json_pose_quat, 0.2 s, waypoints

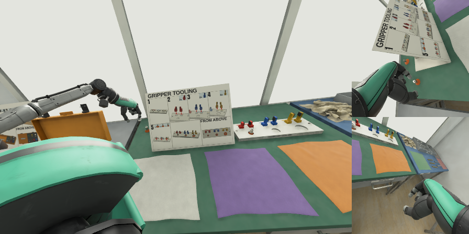R 421 -271 990, 0 -1 -100, 100 0 0, 15, tips 15 26 124, 15 69 125, 6 43 74, -10 41 66, -21 39 60. L 285 640 969, -2 18 -98, -96 28 7, 23, tips 15 -20 125, 15 -73 126, 7 -43 74, -10 -40 66, -21 -39 60. Base. Head 49 26. Camera 135 69 1281, 51 68 -53, 74 -66 -12
{"right": {"position": [0.421, -0.271, 0.990], "rotation": [0.003, 0.709, 0.706, -0.001], "gripper": 0.015, "thumb": [0.015, 0.026, 0.124], "index": [0.015, 0.069, 0.125], "middle": [0.006, 0.043, 0.074], "ring": [-0.010, 0.041, 0.066], "little": [-0.021, 0.039, 0.060]}, "left": {"position": [0.285, 0.640, 0.969], "rotation": [0.045, -0.593, 0.800, 0.078], "gripper": 0.023, "thumb": [0.015, -0.020, 0.125], "index": [0.015, -0.073, 0.126], "middle": [0.007, -0.043, 0.074], "ring": [-0.010, -0.040, 0.066], "little": [-0.021, -0.039, 0.060]}, "base": [0.000, 0.000, 0.000], "head": [0.850, 0.451]}

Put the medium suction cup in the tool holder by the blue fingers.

{"right": {"thumb": [0.015, 0.025, 0.124], "index": [0.015, 0.068, 0.125], "ring": [-0.010, 0.041, 0.065], "little": [-0.021, 0.039, 0.059]}, "left": {"position": [0.306, 0.663, 0.951], "rotation": [0.058, -0.575, 0.811, 0.088], "middle": [0.006, -0.044, 0.074], "ring": [-0.010, -0.040, 0.065]}}
